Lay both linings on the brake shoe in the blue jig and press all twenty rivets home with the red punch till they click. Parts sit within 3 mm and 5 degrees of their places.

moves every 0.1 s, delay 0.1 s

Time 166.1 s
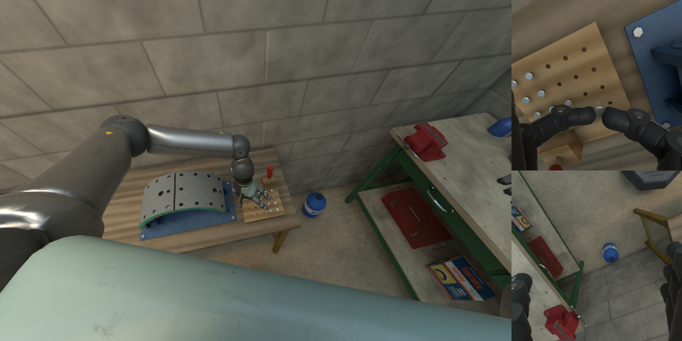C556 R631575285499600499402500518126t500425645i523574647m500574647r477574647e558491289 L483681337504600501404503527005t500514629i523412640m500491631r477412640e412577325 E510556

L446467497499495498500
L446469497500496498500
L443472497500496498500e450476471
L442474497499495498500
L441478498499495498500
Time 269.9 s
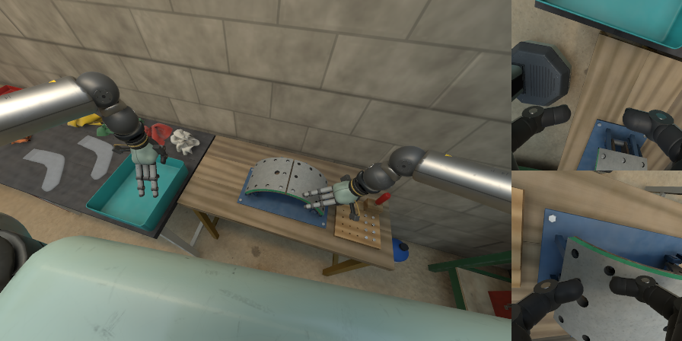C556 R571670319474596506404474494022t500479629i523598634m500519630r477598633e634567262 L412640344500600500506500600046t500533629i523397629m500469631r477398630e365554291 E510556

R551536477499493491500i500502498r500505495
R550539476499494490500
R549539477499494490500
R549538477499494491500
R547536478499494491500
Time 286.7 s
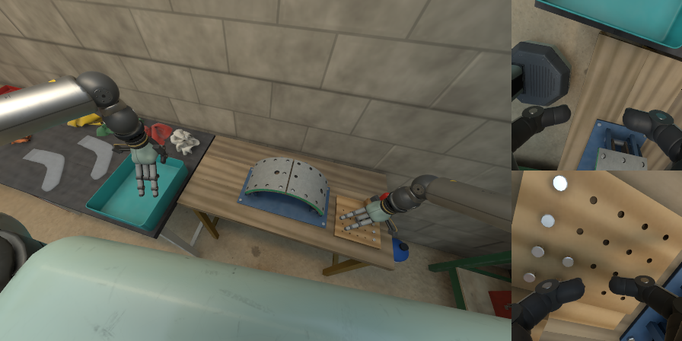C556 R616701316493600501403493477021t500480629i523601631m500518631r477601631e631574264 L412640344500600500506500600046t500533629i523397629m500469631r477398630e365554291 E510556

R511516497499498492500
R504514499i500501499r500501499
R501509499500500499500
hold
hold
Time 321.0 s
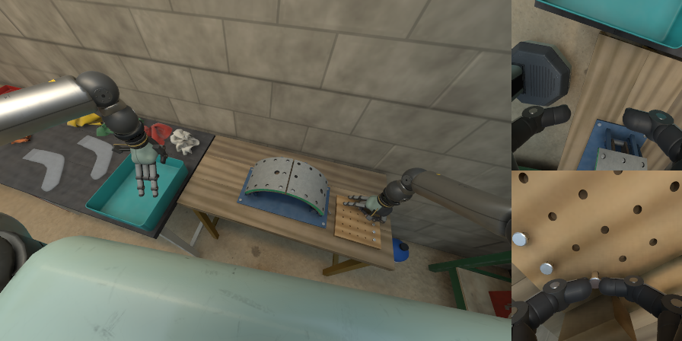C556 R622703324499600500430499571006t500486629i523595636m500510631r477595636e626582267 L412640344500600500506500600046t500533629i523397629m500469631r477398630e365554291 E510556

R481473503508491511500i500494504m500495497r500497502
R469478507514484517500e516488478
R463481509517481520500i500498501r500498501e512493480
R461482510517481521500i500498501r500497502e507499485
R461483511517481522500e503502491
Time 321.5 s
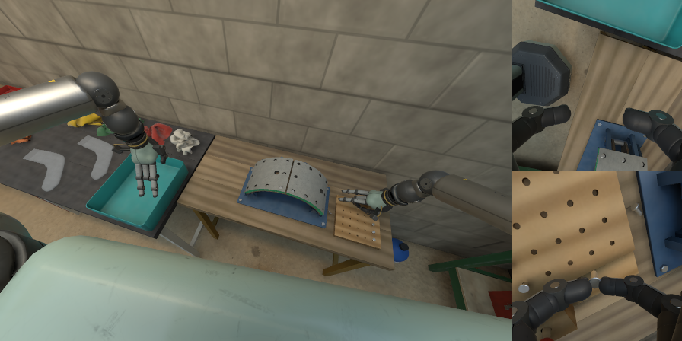C556 R605691329468593519419463546005t500486629i523589640m500510631r477590639e634577256 L412640344500600500506500600046t500533629i523397629m500469631r477398630e365554291 E510556

R461483512517481522500t500503499i500497502r500497502
R461483512517481521500
R462484511516482521500
R465486510515483519500
R470490508512486515500
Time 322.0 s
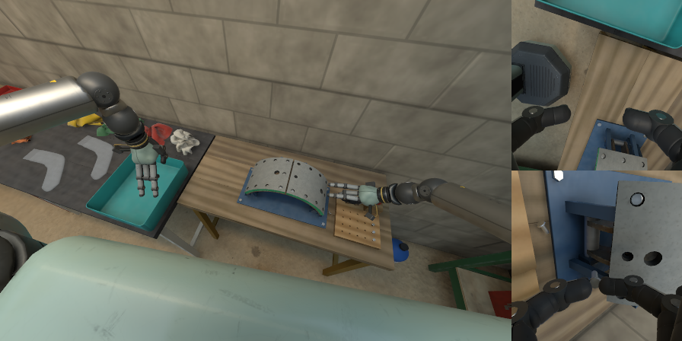C556 R584682336429566526433426503005t500486629i523586641m500510631r477587641e631581258 L412640344500600500506500600046t500533629i523397629m500469631r477398630e365554291 E510556

R476498507507492509500
R482504504503497504500
R490504501
hold
hold
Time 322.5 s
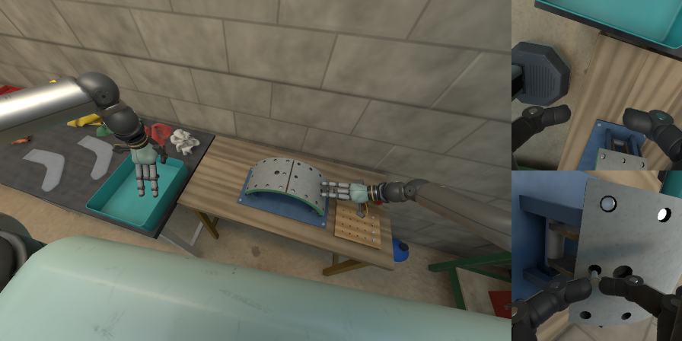C556 R576683338422558524439421493005t500486629i523586642m500510631r477587641e628585261 L412641344500600500506500600046t500533629i523397629m500469631r477398630e365554291 E510556

hold
R500500499
R498501500
R496502500
R495502500
R496502499
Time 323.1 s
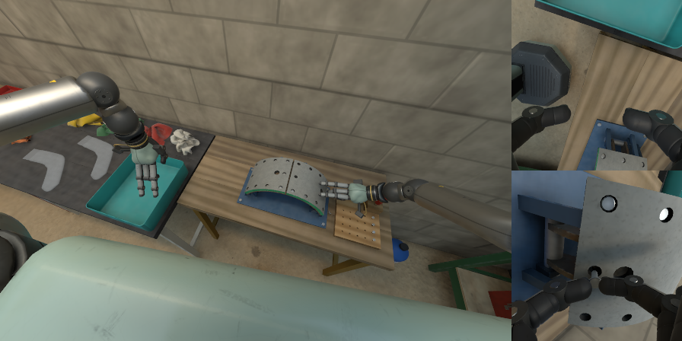C556 R575684338422558524439421493005t500486629i523586642m500510631r477587641e627586262 L412641344500600500506500600046t500533629i523397629m500469631r477398630e365554291 E510556

R496502500
R496502500
R496503500
R497503500
R496502500
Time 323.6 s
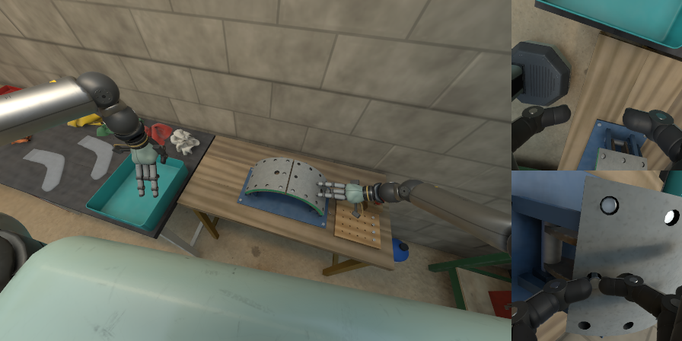C556 R573685339422558524439421493005t500486629i523586642m500510631r477587641e626588263 L412640344500600500506500600046t500533629i523397629m500469631r477398630e365554291 E510556

R496502500
R496501500
R500499499
hold
R500499499
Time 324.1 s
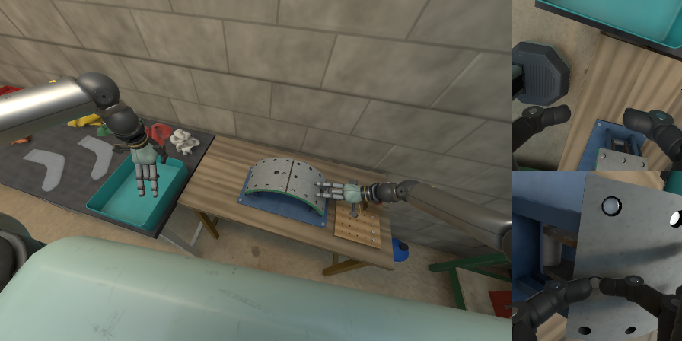C556 R572686339422558524439421493006t500486629i523586642m500510630r477587641e625588264 L412640344500600500506500600046t500533629i523397629m500469631r477398630e365554291 E510556

hold
hold
hold
R499499499t500502499m500495498
R498500499t500501500m500498499
Rt500499500m500501500
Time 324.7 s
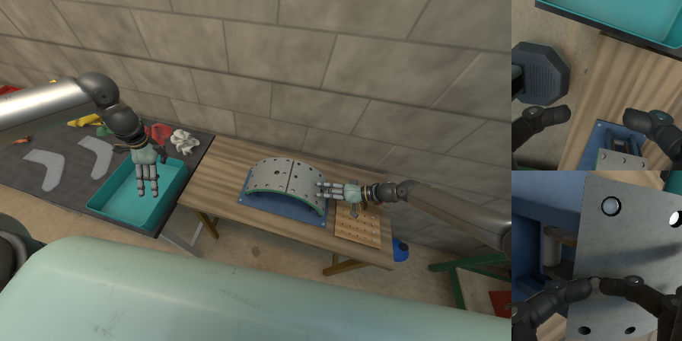C556 R572686339422558524439421493006t500486629i523586642m500510630r477587641e625588263 L412640344500600500506500600046t500533629i523397629m500469631r477398630e365554291 E510556

hold
Rt500498500m500502500
hold
Rt500495501m500505501
Rt500494501m500505501
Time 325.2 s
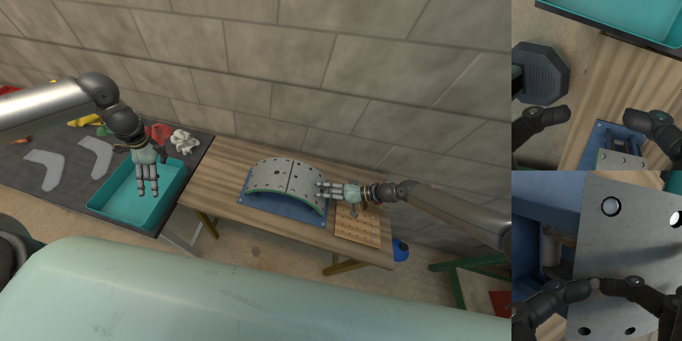C556 R572686339422558524439421493007t500486628i523586642m500510630r477587641e625588263 L412640344500600500506500600046t500533629i523397629m500469631r477398630e365554291 E510556

Rm500506501
Rt500495501
hold
hold
Rm500502501
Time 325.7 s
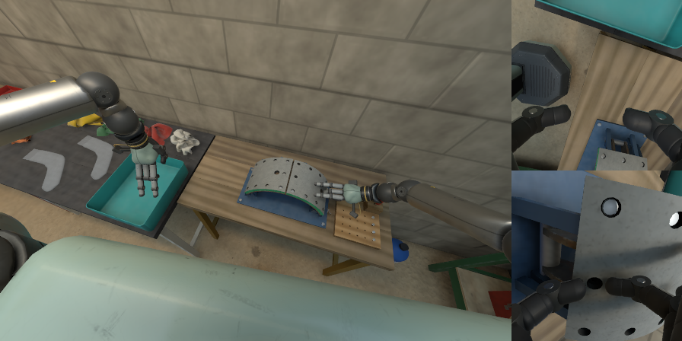C556 R572686339422558524439421493017t500481628i523586642m500515630r477587641e625588263 L412640344500600500506500600046t500533629i523397629m500469631r477398630e365554291 E510556

Rt500498502
Rt500501501i500517488m500501501r500515488
Rt500503500i500514490m500497499r500513491
Rt500505499i500504497m500494498r500503498
Ri500494504r500493505
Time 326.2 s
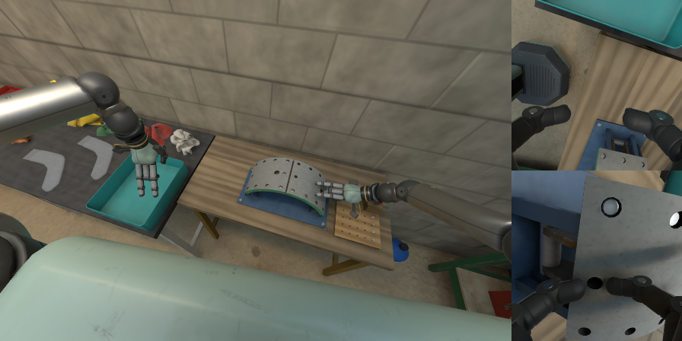C556 R572686339422558524439421493015t500482628i523598633m500515630r477598633e625588263 L412640344500600500506500600046t500533629i523397629m500469631r477398630e365554291 E510556

Rt500500501i500505496m500502501r500505496
hold
Rm500504502
Rt500498502
Ri500501499m500502501
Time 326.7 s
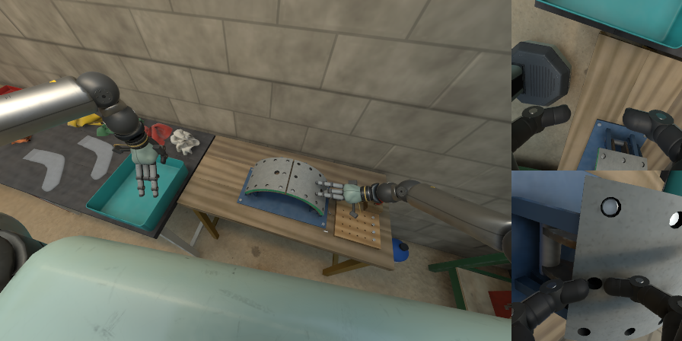C556 R572686339422558524439421493013t500484628i523602630m500514630r477602630e625588263 L412640344500600500506500600046t500533629i523397629m500469631r477398630e365554291 E510556

Rm500502501
Rt500498502
Ri500501499m500502501
hold
Ri500502498
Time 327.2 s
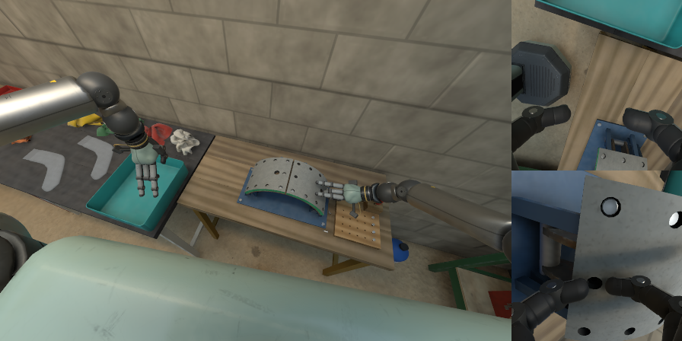C556 R572686339422558524439421493014t500484628i523601631m500515630r477603629e625588263 L412640344500600500506500600046t500533629i523397629m500469631r477398630e365554291 E510556

R502499498t500495502m500504501
R512495493500500498500t500494502m500505501
R525493486499499494500t500495501m500503501
R536501474496499485500t500499499m500501500
R542511463494498478500m500499500
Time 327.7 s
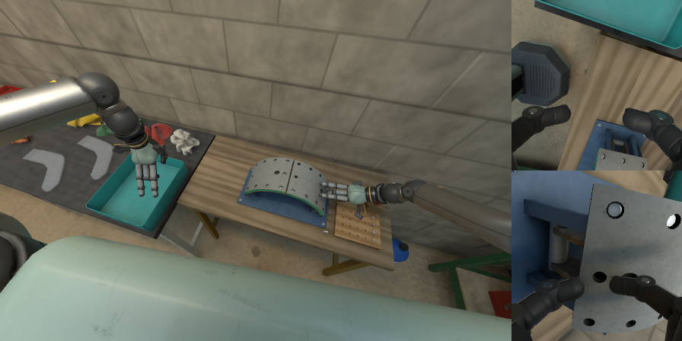C556 R579685335426563523434425493023t500479630i523601631m500519631r477603629e630582259 L412641344500600500506500600046t500533629i523397629m500469631r477398630e365554291 E510556

R544516459493498474500t500501499
R544517459493498473500
R544517460493497473500
R544517460493497474500
R544518460493498474500e504492495
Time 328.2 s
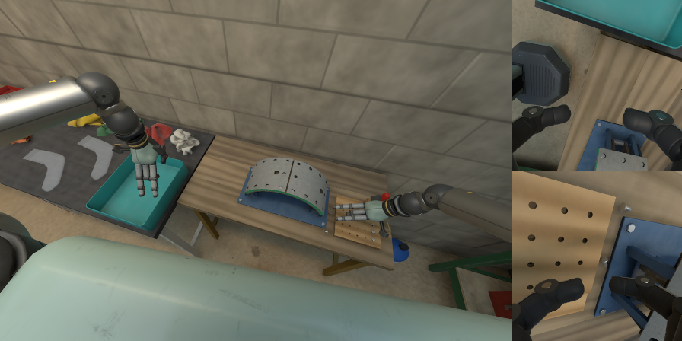C556 R604694314464593510407464497021t500480629i523601631m500518631r477603629e636574251 L412640344500600500506500600046t500533629i523397629m500469631r477398630e365554291 E510556

R540517462493498475500
R532516470495498479500
R522516479496499486500
R511516490498500493500
R504515496
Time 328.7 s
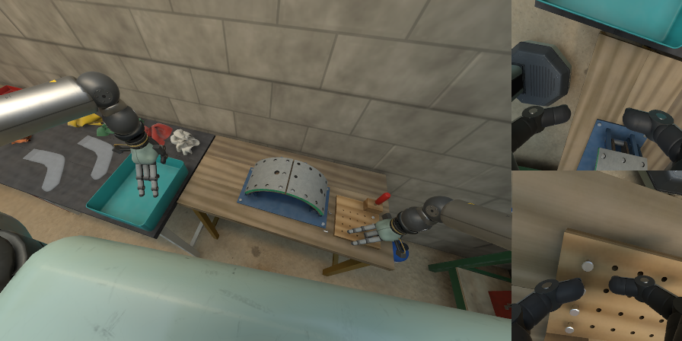C556 R622704298498600500400498496021t500480629i523601631m500518631r477603629e636575251 L412640344500600500506500600046t500533629i523397629m500469631r477398630e365554292 E510556

R500508499500500499500
R499502499
hold
hold
R499500499t500502500i500502498m500497499
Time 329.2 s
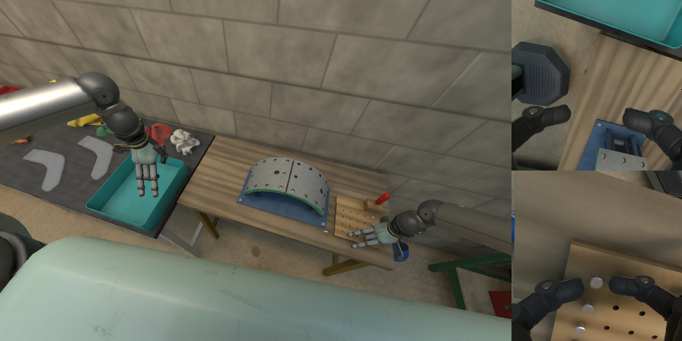C556 R622707297500600500400500496021t500480629i523601631m500518631r477603629e636576251 L412640344500600500506500600046t500533629i523397629m500469631r477398630e365554291 E510556

Rt500505500m500494499
R499500500
Rt500504500i500502498m500495500
Rt500503500m500495500
Rt500503500m500495500
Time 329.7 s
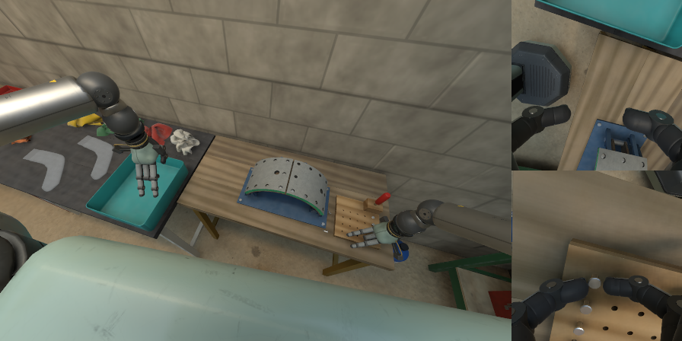C556 R622707297500600500400500496010t500484629i523600631m500512630r477603629e635576252 L412640344500600500506500600046t500533629i523397629m500469631r477398630e365554291 E510556

Rt500504500m500495500
Rt500500499m500499499
R500499499t500501498i500501499m500496497r500498502
R500498499t500502498i500498502r500495504
R500496499t500503498i500496503m500495498r500493506
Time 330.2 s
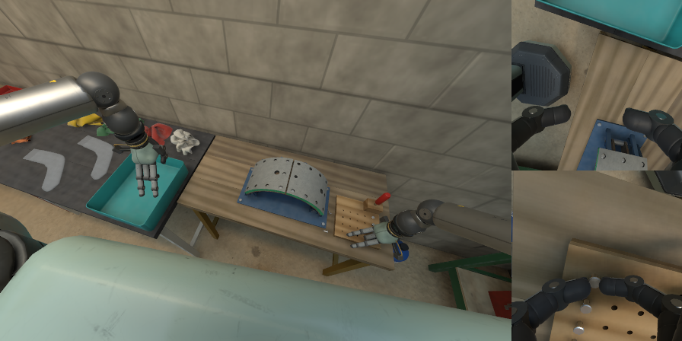C556 R622707297500600500400500496006t500485629i523599632m500509630r477602630e636576252 L412640344500600500506500600046t500533629i523397629m500469631r477398630e365554291 E510556

R500492499t500503499i500496503r500494505
R498482500501498500500i500496503r500494505
R495473503504494501500i500495504r500497503
R488477510509486503500t500504499i500495503
R480485515514477505500i500497502
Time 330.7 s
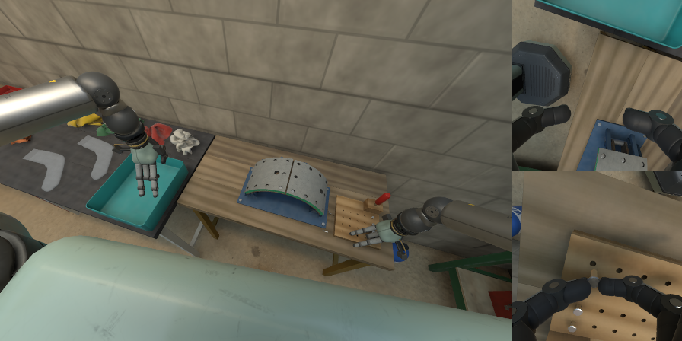C556 R621699299499600504401499489005t500486629i523593637m500509630r477593637e639571246 L412640344500600500506500600046t500533629i523397629m500469631r477398630e365554291 E510556

R476489520516472507500
R477490521517472507500t500503498i500497502m500495497
R477489521518472507500
R477489520517472506500e501497498
R477490521517472506500e499500505
